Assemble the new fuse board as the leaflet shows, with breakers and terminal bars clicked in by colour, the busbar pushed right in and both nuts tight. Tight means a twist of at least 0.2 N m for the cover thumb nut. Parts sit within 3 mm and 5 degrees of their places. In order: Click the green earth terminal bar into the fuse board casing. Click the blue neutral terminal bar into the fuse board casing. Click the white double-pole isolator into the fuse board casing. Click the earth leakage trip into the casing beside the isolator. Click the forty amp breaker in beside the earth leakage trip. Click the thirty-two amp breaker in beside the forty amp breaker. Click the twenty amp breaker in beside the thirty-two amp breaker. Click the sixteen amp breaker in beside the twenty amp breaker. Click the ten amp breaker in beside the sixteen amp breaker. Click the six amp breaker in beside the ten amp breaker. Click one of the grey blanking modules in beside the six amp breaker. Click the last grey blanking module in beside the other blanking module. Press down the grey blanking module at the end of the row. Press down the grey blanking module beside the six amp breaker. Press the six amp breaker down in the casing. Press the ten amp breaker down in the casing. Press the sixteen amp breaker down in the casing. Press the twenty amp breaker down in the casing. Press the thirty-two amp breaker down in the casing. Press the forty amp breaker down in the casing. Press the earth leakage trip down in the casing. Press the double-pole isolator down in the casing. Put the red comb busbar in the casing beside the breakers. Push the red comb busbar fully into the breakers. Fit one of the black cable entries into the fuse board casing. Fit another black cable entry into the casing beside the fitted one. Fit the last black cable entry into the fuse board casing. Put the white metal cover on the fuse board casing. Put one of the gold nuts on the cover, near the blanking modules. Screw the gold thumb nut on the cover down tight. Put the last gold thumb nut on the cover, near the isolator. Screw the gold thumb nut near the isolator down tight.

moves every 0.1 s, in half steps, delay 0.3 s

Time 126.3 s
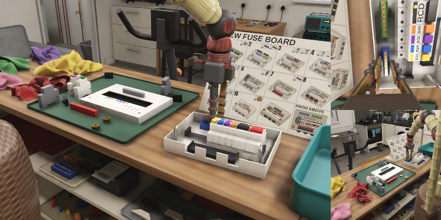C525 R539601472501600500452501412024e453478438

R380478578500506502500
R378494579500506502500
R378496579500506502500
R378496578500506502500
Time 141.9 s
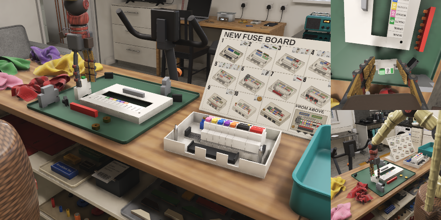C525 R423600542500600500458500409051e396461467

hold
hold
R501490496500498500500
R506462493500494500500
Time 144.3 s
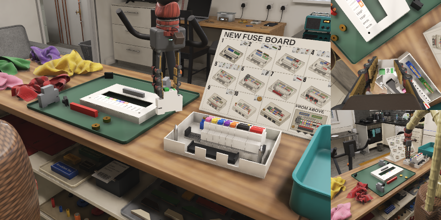C525 R511584469500600501579499561044e431458432

R526540477499476496500
R501526496
hold
hold
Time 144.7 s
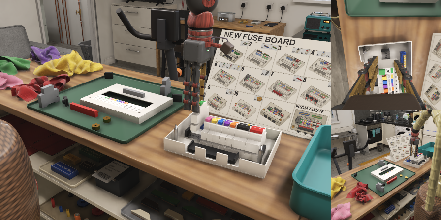C525 R526590458500600501549499587044e441465429

hold
hold
hold
hold
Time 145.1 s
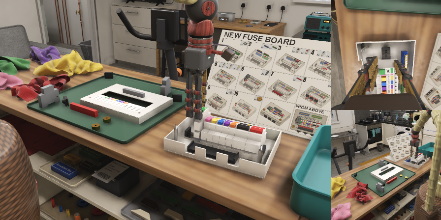C525 R525593458502600500548499588044e441465430

R495496503
hold
R497496503
R498496502
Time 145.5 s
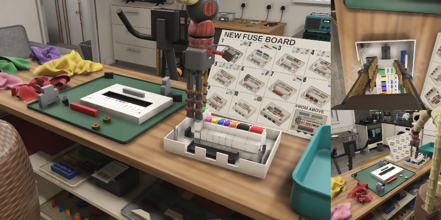C525 R525593458501600500548499588044e441465430

hold
hold
R498506498
R499518496
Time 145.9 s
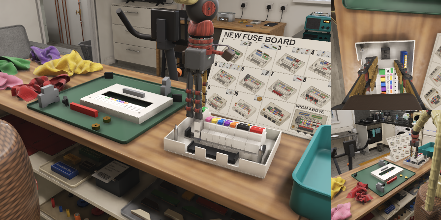C525 R525593459501600500548499588044e441465430

R499522496
R500518498
R500510500500500500500
R496508499
R496508499
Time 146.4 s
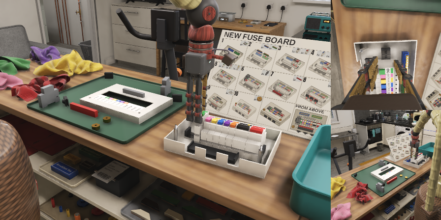C525 R526597458501600500548499588044e443467430

R496512499
R496518499
R496522499
R496522499
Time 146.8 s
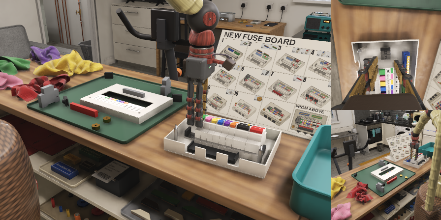C525 R526599458502600500548499588044e444468430

hold
R496514499
R496506499
hold
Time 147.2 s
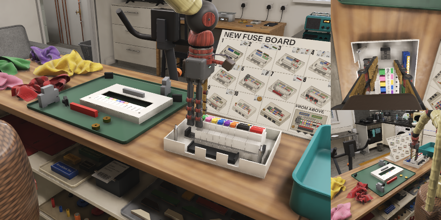C525 R526599458502600500548499588044e445469431

hold
R496498499
R496492499
hold
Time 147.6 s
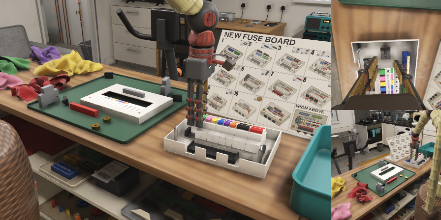C525 R526599458502600500548499588044e444469431

R496490501
hold
hold
R496496501
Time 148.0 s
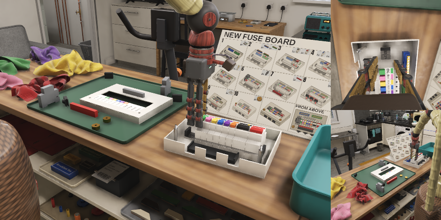C525 R526599458501600500548499588044e444468430

R496502499500500502512
hold
hold
hold
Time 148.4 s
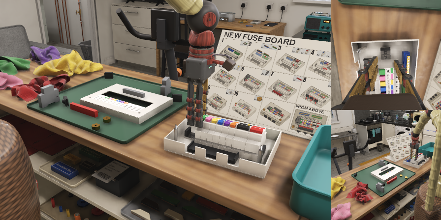C525 R526599458501600500548499588044e444468430

hold
R496502501
hold
hold
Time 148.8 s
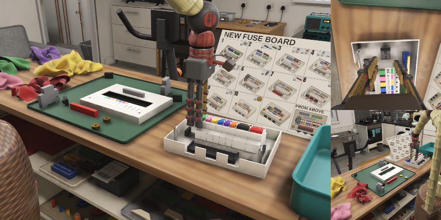C525 R526600458501600500548499588052e445469431

R496490499
R498462502
R496428509500500498504
R490402537500498498500
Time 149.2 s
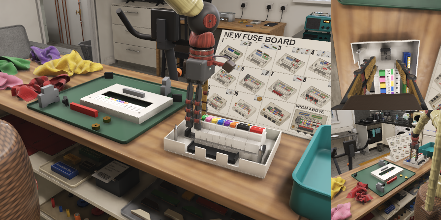C525 R526600458500600500548500588056e444469431

R481402569500496500500
R473436605500494502500
R470476626500492502500
R465508638500490502500
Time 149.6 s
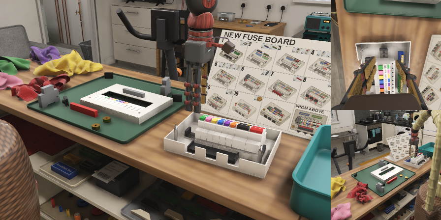C525 R524583465502600501547499588056e438462431

R467516638500490500500
R464518635500492500500
R464516635502492500500
R464516635502492500500
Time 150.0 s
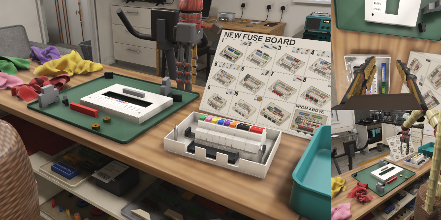C525 R517583495501600499541500591060e436465444

R466518636502490500500
R466518636502490500500
R469518632502492500500
R471516612502494500500
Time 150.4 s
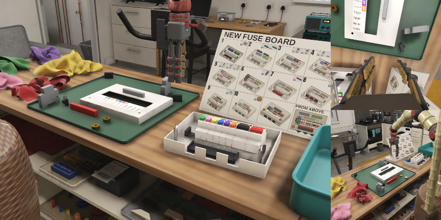C525 R511586519500600499536501593060e437473458

R477512587502494500500
R488504546
R497498516
hold
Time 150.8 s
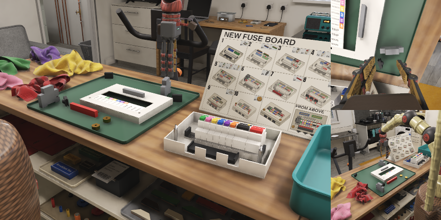C525 R505590543500600499531502595060e437483472

hold
hold
R498498498
R499498496
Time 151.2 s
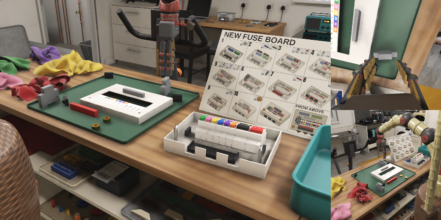C525 R505590545500600499531501595060e437484473

R499496494
hold
hold
hold
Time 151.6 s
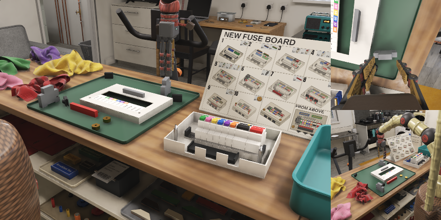C525 R504590545500600500531501595060e437484473

R501522496
R501544494
R500552492
R501536496502498498470
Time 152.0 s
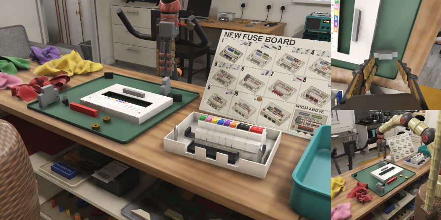C525 R505593545500600499531501595060e437485473

R499516496
R499502496
hold
hold
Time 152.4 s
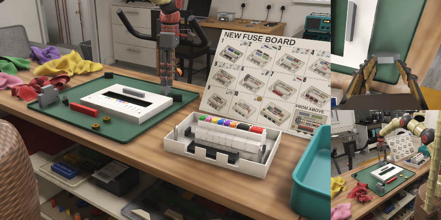C525 R505600545500600500530500595059e438488474

R500498498
hold
hold
hold
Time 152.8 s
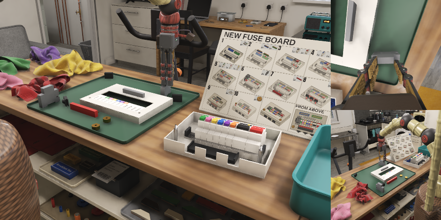C525 R505600545500600500530500595044e438488474

hold
R499494496500502500500
R500466490500508500500
R502436480500520500500
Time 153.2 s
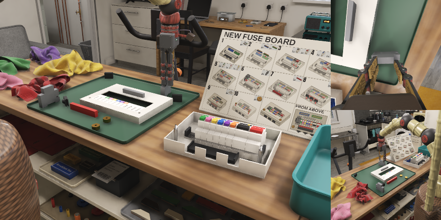C525 R505600545500600500530500595043e438488474

R508414455500550500500
R510418426500578500500
R516438411500594500500
R516460409498598500500
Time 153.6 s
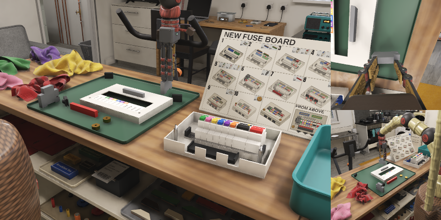C525 R506590541500600500545500589043e436482470

R518478410498600502500
R517482412498600502500
R516484411500600500500
R514484409498600500500
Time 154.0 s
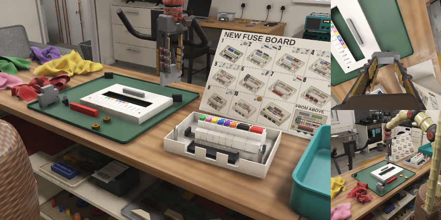C525 R509581523500600501591499541043e435472459

R514482407498600500500
R516482409498600500500
R516484411500600500500
R516486411500600500500
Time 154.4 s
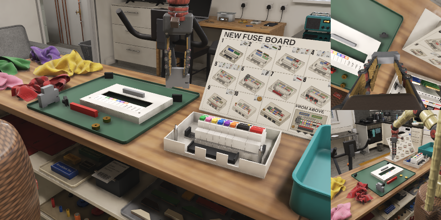C525 R512578505500600501596500472043e434466449

R516484411500600500500
R516482411498600500500
R516482411498600502500
R516486411498598502500
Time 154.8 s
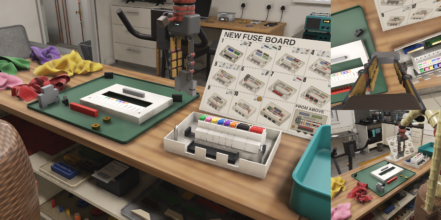C525 R516576486501600501547501412043e433461440

R514502411500598500500
R513524415498594500500
R508560436498572500500
R504588462498546500500
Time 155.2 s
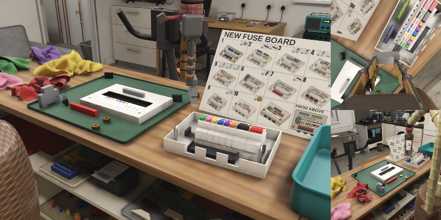C525 R520574470500600501488501401043e433459432

R500584484
R497556497500506498500
R496522501
Re514504509
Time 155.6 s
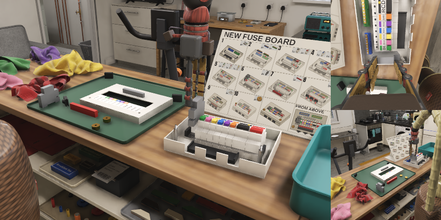C525 R522591460500600500452500412043e438464430

hold
hold
hold
hold
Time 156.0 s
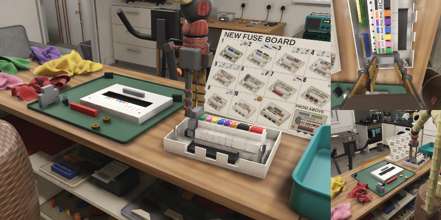C525 R521593460501600501452501412043e439464430

hold
R496496501
R495496503
hold
hold
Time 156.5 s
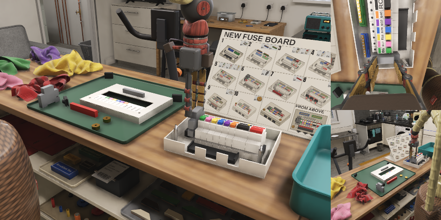C525 R521593460500600501452501412043e439464430

hold
R500504498
R505512497
R505518497
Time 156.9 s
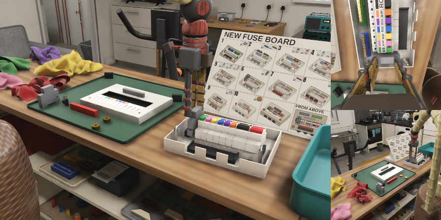C525 R521593461500600501452501412043e439464431

R502518498
R498514498
R495512497
R494512499
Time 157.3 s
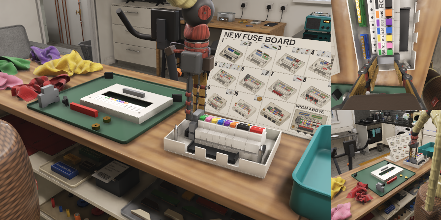C525 R522597460500600501452501412043e441466431

R496518499
R496524499
R496530499
R496528499
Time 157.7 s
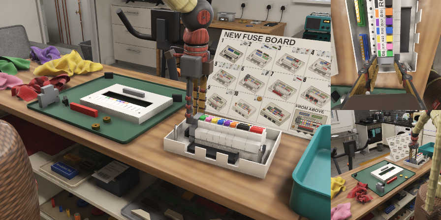C525 R522598460501600501453501412043e442467431

R496522499
R496512499
R496502499
R496500499
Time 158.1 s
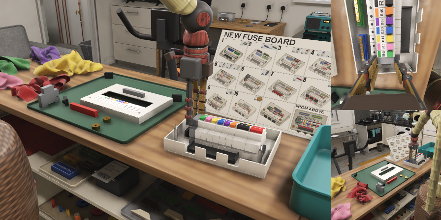C525 R522599460501600500453501412043e443468432

hold
hold
R496500499500502500512
hold
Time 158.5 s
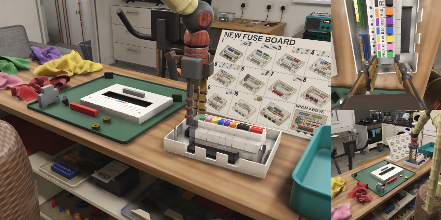C525 R523599460501600500453501412043e443467431

hold
hold
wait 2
R485484505500500500505
R466466515
